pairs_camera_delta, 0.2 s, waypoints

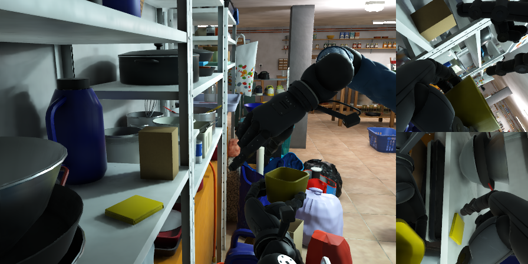R 106 47 676, -41 71 58, -75 10 -65, 71, tips 17 -13 122, 29 106 124, 6 44 74, -13 41 66. L 173 122 690, 69 -33 65, 71 15 -69, 57, tips 16 -11 124, 27 -85 125, 6 -84 125, -14 -43 56. Camera 321, -1 -98 -22

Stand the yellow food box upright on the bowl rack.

R: position x=+52 y=-2 z=-4 rotation rx=+0.1 ry=-1.2 rz=-0.8 grip=+1 thumb thumb_x=+1 thumb_y=-1 thumb_z=+0 index index_x=+0 index_y=+0 index_z=+0 middle middle_x=+0 middle_y=+0 middle_z=+0 ring ring_x=+0 ring_y=+0 ring_z=+0 | L: position x=+0 y=-1 z=+0 rotation rx=+0.1 ry=-0.4 rz=+0.0 grip=-14 thumb thumb_x=+4 thumb_y=-36 thumb_z=-8 index index_x=-2 index_y=+21 index_z=-2 middle middle_x=+0 middle_y=+16 middle_z=-3 ring ring_x=+0 ring_y=+0 ring_z=+0
